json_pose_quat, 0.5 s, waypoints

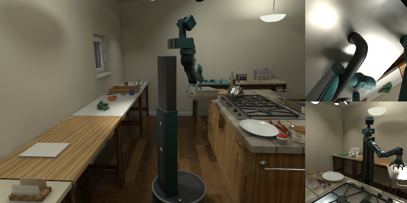R 405 403 247, -36 1 -93, -93 1 36, 131, tips 0 27 111, 83 48 147, -85 49 145. Base. Camera -780 -1592 685, 31 92 -24, 94 -33 -3
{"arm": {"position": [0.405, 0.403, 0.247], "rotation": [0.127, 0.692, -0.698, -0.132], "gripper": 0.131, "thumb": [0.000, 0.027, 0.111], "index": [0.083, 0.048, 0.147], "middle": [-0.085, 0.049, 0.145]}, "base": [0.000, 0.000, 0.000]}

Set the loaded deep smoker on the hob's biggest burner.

{"arm": {"position": [0.404, 0.401, 0.256], "rotation": [0.105, 0.696, -0.700, -0.121], "gripper": 0.115, "thumb": [0.000, 0.031, 0.102], "index": [0.078, 0.044, 0.150], "middle": [-0.079, 0.046, 0.148]}, "base": [0.106, -0.013, -0.258]}
